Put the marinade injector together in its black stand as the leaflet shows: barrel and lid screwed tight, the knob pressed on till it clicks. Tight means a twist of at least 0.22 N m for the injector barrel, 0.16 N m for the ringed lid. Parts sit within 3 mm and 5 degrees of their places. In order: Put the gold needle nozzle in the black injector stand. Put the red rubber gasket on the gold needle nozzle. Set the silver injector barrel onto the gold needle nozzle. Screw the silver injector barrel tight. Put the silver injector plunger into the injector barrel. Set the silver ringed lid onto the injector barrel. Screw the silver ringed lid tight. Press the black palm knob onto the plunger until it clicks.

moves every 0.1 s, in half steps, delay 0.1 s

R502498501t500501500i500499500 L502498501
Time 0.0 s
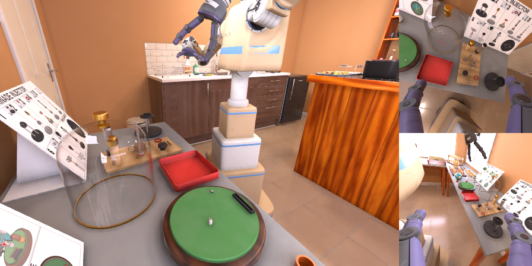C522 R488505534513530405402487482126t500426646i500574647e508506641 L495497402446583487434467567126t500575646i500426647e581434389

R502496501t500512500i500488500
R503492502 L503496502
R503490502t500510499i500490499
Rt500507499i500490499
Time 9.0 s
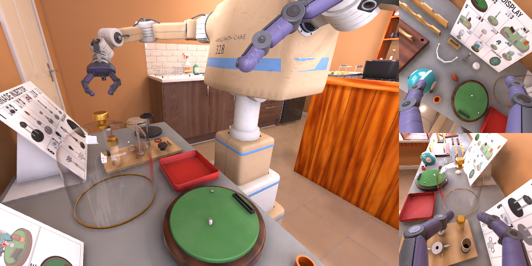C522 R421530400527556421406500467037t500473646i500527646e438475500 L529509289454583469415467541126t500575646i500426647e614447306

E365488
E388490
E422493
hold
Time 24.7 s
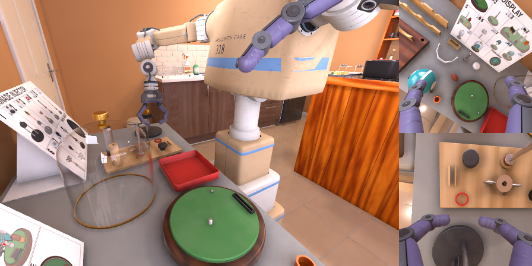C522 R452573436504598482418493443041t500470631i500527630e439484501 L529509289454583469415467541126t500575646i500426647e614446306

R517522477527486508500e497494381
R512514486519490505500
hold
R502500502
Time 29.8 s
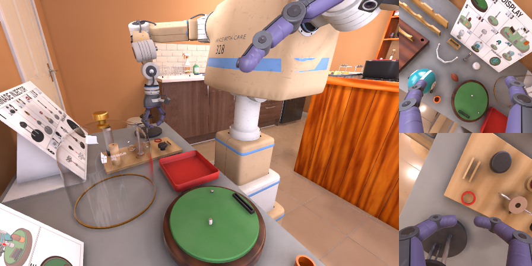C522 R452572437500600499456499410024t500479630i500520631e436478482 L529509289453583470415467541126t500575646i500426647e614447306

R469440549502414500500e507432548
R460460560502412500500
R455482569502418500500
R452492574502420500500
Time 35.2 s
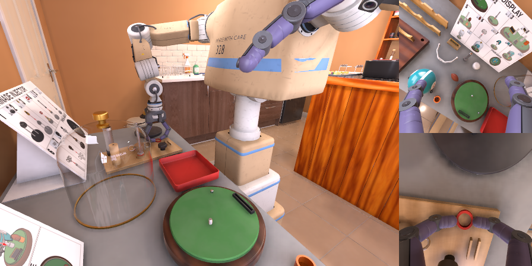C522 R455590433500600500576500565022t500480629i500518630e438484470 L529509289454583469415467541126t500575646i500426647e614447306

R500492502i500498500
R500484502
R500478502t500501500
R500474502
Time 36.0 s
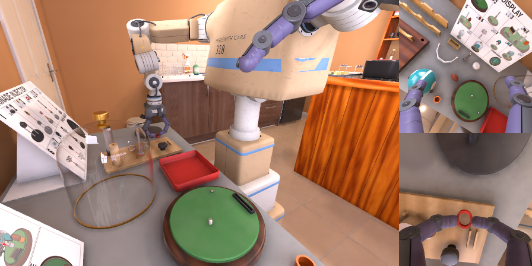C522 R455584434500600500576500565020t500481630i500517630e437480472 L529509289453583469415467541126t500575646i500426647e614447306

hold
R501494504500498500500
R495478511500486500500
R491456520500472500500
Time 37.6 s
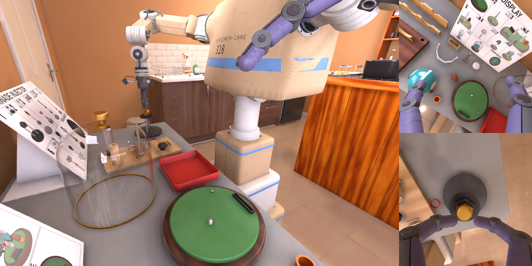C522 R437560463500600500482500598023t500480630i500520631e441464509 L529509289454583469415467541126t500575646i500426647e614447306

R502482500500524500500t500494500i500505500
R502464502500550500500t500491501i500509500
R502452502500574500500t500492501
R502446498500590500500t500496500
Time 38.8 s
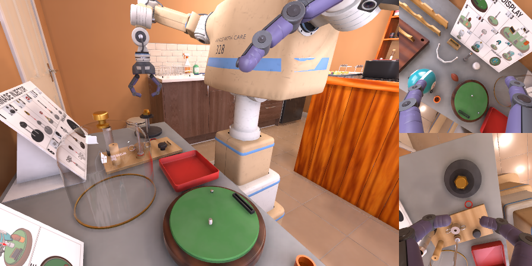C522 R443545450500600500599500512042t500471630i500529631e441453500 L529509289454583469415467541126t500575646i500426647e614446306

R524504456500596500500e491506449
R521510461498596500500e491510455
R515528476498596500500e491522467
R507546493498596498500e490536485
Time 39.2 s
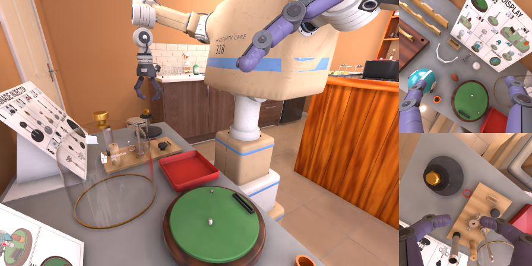C522 R448547440499600500584501445042t500471630i500529631e439454489 L529509289454583469415467541126t500575646i500426647e614446306

R502554502498596498500e489546494
R499556504498596500500e491544493
R501556504500594500500
R502556502500596500500
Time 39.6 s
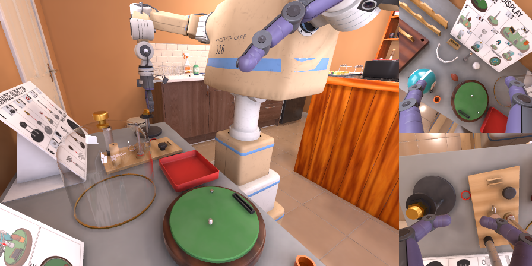C522 R448559440500600500528500404042t500471630i500529631e437462486 L529509289454583469415467541126t500575646i500426647e614447306

R502554502498594502500
R501554504498594502500
R501556504498596500500
R500554502500592500500
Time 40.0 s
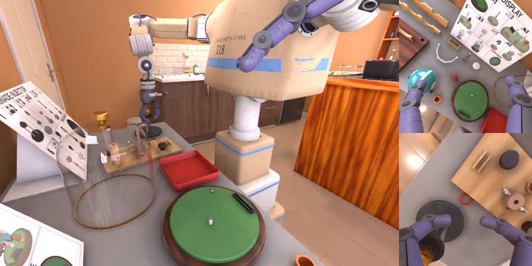C522 R448571440500600500460500409042t500471630i500529631e436473484 L529509289454583469415467541126t500575646i500426647e614447306

R502546502500580500500
R502534502498562500500
R502518502498534502500
hold
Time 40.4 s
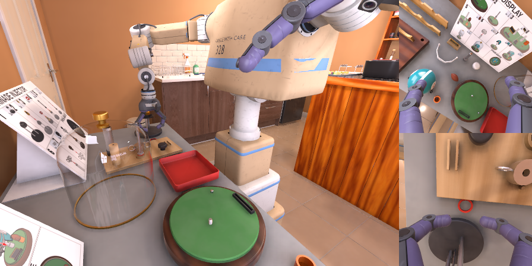C522 R448581440500600500418500443042t500471630i500529631e436483484 L529509289454583469415467541126t500575646i500426647e614447306

hold
R500498502500500500500
hold
hold
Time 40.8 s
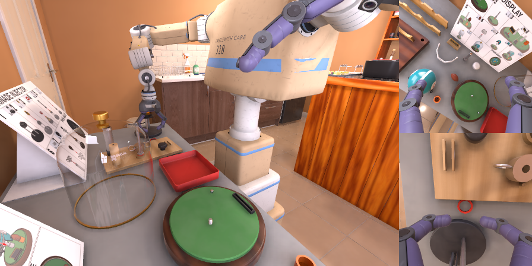C522 R448581440500600500417500444042t500471630i500529631e436483484 L529509289454583469415467541126t500575646i500426647e614447306

R501516504
R501534504
R501542504
R498538502
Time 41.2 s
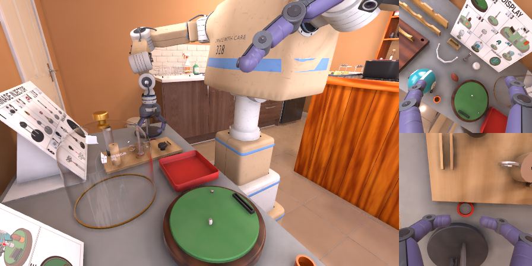C522 R448586440500600501418500443042t500471630i500529631e437486483 L529509289454583469415467541126t500575646i500426647e614447306

R501532504
R501524504
R501518504
R500512502
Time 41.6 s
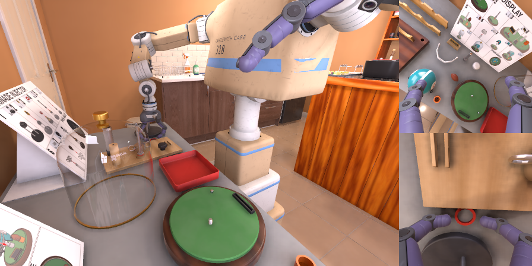C522 R448592440500600501418500443042t500471630i500529631e438491483 L529509289454583469415467541126t500575646i500426647e614447306

R502506502
hold
hold
R502502502t500506501i500496501
R502500502
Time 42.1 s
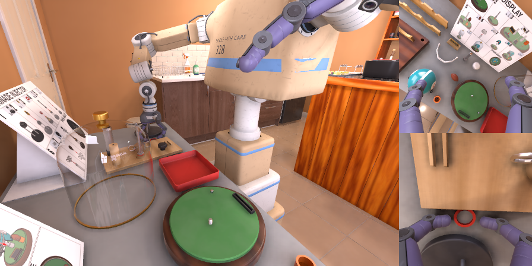C522 R448593440500600500418500443041t500471629i500529629e438492483 L529509289453583469415467541126t500575646i500426647e614447306

Ri500496501
Ri500496501
Ri500496501
Rt500497500i500500501
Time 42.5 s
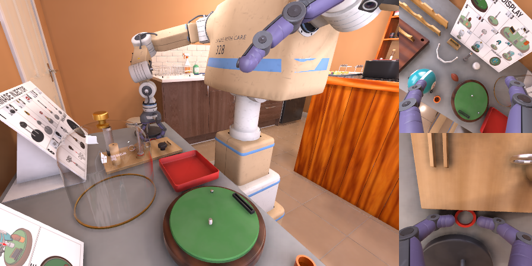C522 R448593440500600500418500443031t500477630i500524630e438492483 L529509289454583469415467541126t500575646i500426647e614447306

Rt500500499i500497499
Rt500501499i500497499
Rt500502500
Ri500497500
Rt500502500
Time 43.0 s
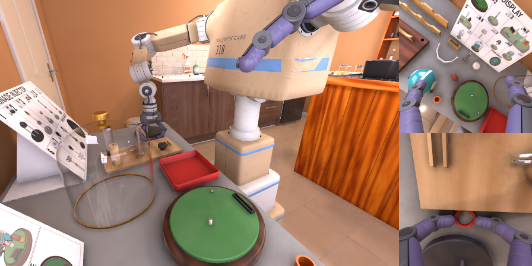C522 R448593440500600500418500443027t500477629i500520629e438492482 L529509289454583469415467541126t500575646i500426647e614447306

hold
hold
hold
Rt500501501
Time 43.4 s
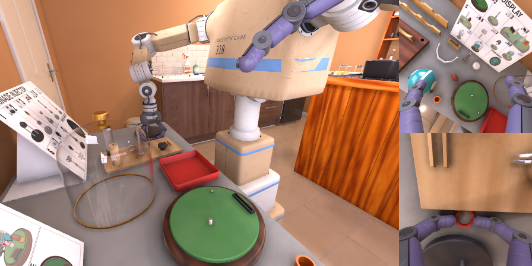C522 R448593440500600500418500443025t500478629i500519629e438492482 L529509289454583469415467541126t500575646i500426647e614447306

R501496504
R499492506
R499486506e498488500
R499480504t500501500e496482503
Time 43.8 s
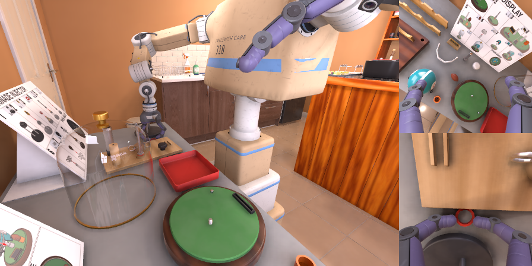C522 R448592441500600500418500443024t500478630i500519629e438491483 L529509289454583469415467541126t500575646i500426647e614447306

R501474504i500499501e497482505
R499472504e497482505
R500482502
R500492502t500501500i500498499
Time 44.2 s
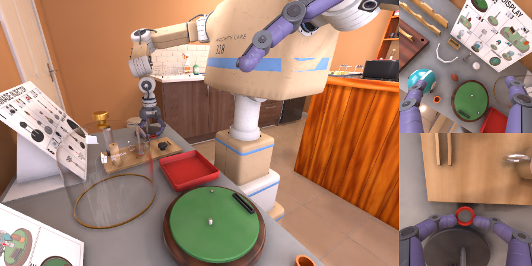C522 R447588441500600500418500443024t500479630i500519630e437488484 L529509289453583469415467541126t500575646i500426647e614447306

Rt500501500
Rt500501500i500499500
Rt500500501i500501501
Rt500501500i500499500
R502500500t500498500i500502500
R503504495t500494500i500507500
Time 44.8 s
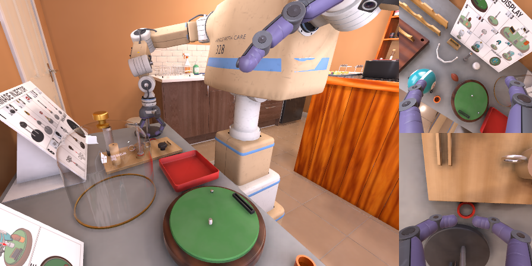C522 R447587441500600500418500443021t500480630i500518630e437487484 L529509289454583469415467541126t500575646i500426647e614447306

R501510496t500492500i500510500
R500516498t500494500
R500518502i500505500
R502516502
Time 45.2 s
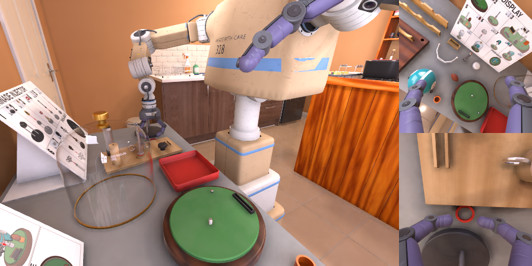C522 R448590440500600500418500443038t500472630i500527630e437490482 L529509289454583469415467541126t500575646i500426647e614447306

R502514502
R500510502
R500506502
Ri500500501
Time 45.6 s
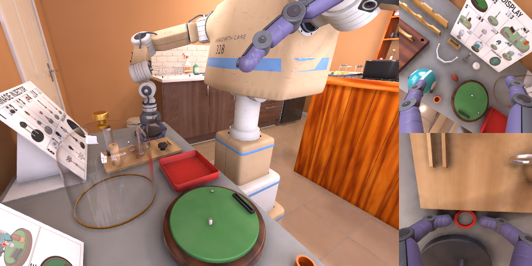C522 R448593440500600500418500443040t500471630i500528630e438491482 L529509289453583469415467541126t500575646i500426647e614447306

hold
hold
Rt500506501i500495501
Ri500496501
Ri500496501
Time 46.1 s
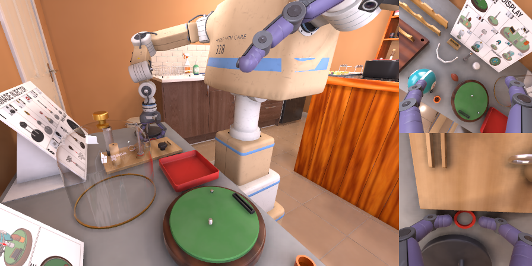C522 R448593440500600500418500443035t500474630i500526630e438491482 L529509289453583469415467541126t500575646i500426647e614447306

Ri500496501
Ri500496501
Rt500502501i500496501
Rt500503501i500501501
Rt500499500i500499500
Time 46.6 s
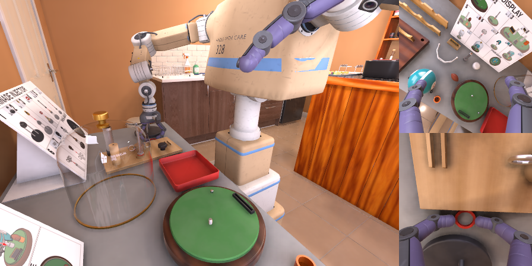C522 R448593440500600500418500443027t500478630i500521630e438491482 L529509289453583469415467541126t500575646i500426647e614446306

Rt500501499i500496498
Rt500502499i500494498
Ri500495499
hold
Rt500503500i500497500
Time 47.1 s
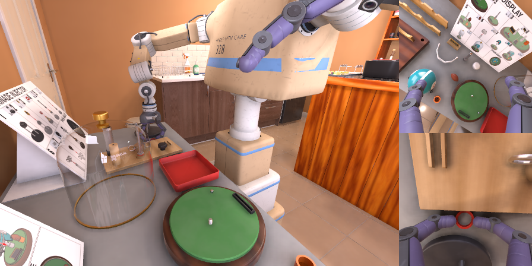C522 R448593440500600500418500443024t500478629i500518629e438491482 L529509289454583469415467541126t500575646i500426647e614446306

hold
hold
R499500504t500502500i500497500
Rt500502500
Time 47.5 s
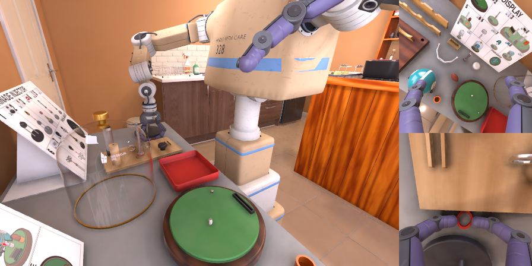C522 R448593440500600500418500443020t500480628i500517629e438491482 L529509289454583469415467541126t500575646i500426647e614447306

R499500506t500502500i500497500
Rt500502500
R499500506
R499500506t500501501i500499501
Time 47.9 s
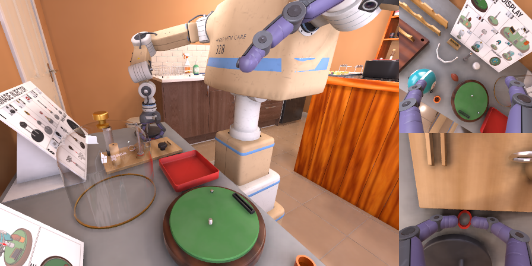C522 R447593440500600500418500443018t500481629i500515629e438491482 L529509289453583469415467541126t500575646i500426647e614447306

hold
Rt500500501i500500501
hold
hold
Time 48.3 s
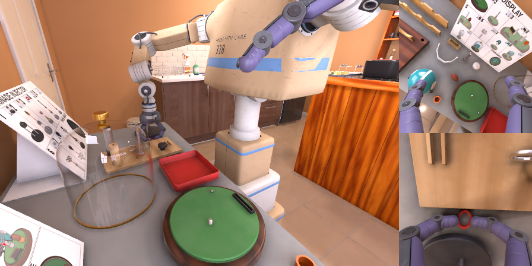C522 R447593440500600500418500443017t500482629i500515630e438491483 L529509289453583469415467541126t500575646i500426647e614446306

R499492506i500501501
R499480506
R499462506500492500500i500499500
R499444506500482500500i500502500
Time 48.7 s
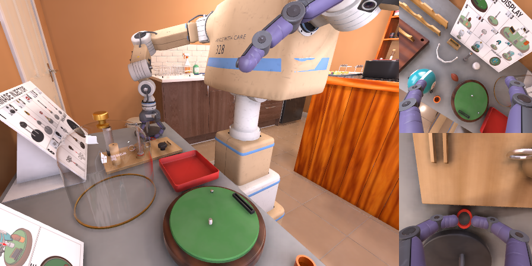C522 R447591441500600500418500443018t500481630i500516630e438490483 L529509289454583469415467541126t500575646i500426647e614447306

R499428506500462500500t500501500i500499500
R497420508500442500500e494438513
R495404511500422500500t500499500i500502500e496424517
R494392515502412498500e501420522
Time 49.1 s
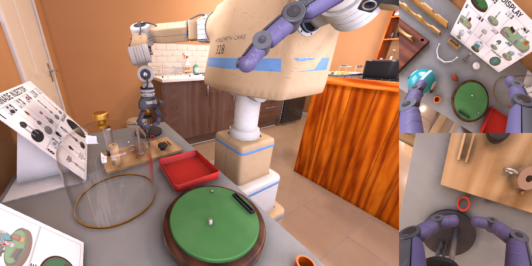C522 R446575442499600499441499419017t500482630i500516630e436480487 L529509289454583469415467541126t500575646i500426647e614447306

R492402525502410498500e507428533
R484420541502408500500
R471454567502408500500
R464486584502412500500
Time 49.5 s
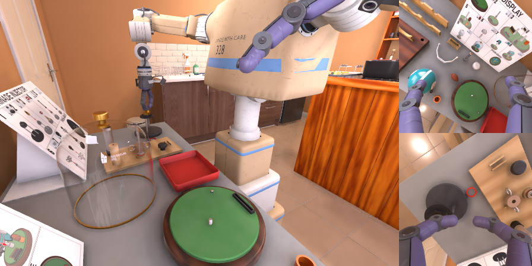C522 R442556451499600500512500401021t500481630i500518631e438464499 L529509289453583470415467541126t500575646i500426647e614447306

R468512575500426498500
R481526547500448500500
R491520523502472500500
R497504508502490502500
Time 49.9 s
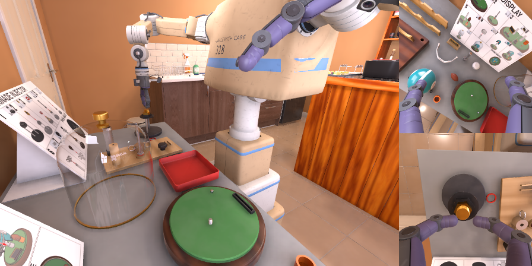C522 R437560462500600499549499413022t500481630i500518631e441466509 L529509289454583469415467541126t500575646i500426647e614447306

R502498502
hold
R504496497500504500500t500495500i500506500
R510486482500524500500t500491501i500510500
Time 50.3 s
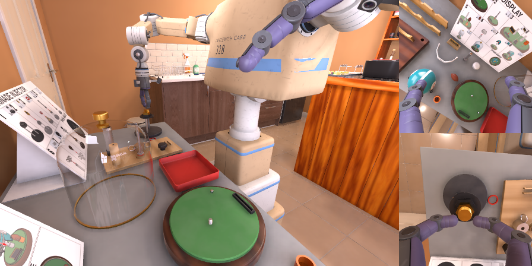C522 R437560462500600500550500414022t500480630i500519631e441467509 L529509289454583469415467541126t500575646i500426647e614447306

R519478463500550500500t500492501e489484465
R528480441500572500500i500505500e485484439
R534492430500588500500t500499500e482494430
R530528443500596500500e483522438
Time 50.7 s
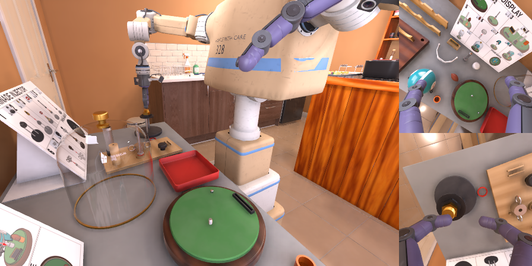C522 R441557453500600500513501401040t500472631i500528631e439464502 L529509289454583469415467541126t500575646i500426647e614447306

R519562463498598500500e487548453
R513582478498596500500e490560461
R510584482498594500500
R510574486498582500500
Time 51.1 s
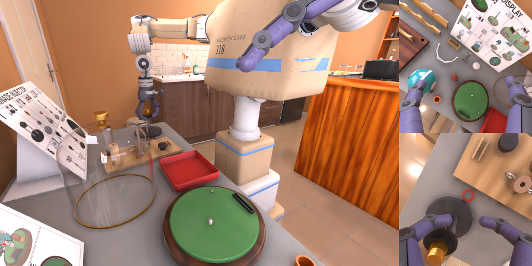C522 R446570444500600501445501416040t500472631i500528631e436472490 L529509289454583469415467541126t500575646i500426647e614447306

R509556491498564500500
R505532495498536502500
hold
hold
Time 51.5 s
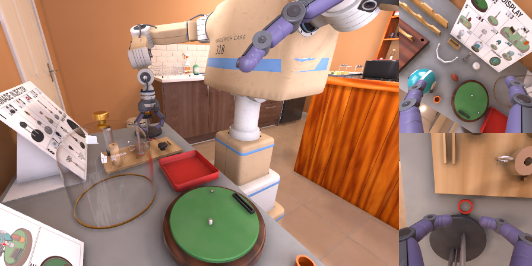C522 R447581442500600500418500443040t500472631i500528631e436482486 L529509289454583469415467541126t500575646i500426647e614447306

R501498504500500500500
hold
R500502502
R500520502
R500540502
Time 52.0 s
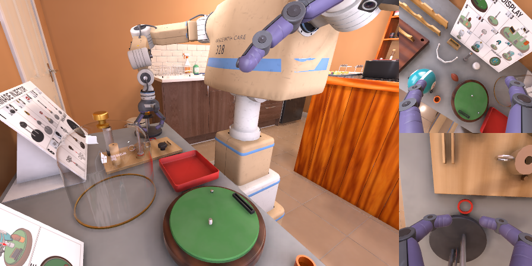C522 R446581442500600500418500443040t500472631i500528631e436483486 L529509289454583469415467541126t500575646i500426647e614447306

R500548502
R500546502
R500534502498500500500
R502522502e501508496
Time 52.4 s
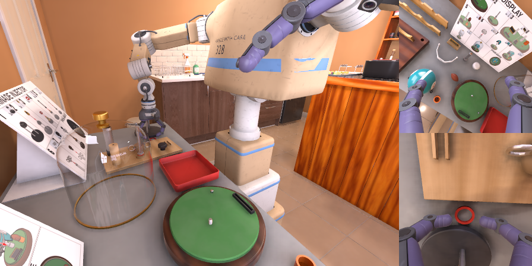C522 R446591442500600501418501443040t500472631i500528631e437489484 L529509289454583469415467541126t500575646i500426647e614447306

Re501504496
R500502502
Rt500499500
hold
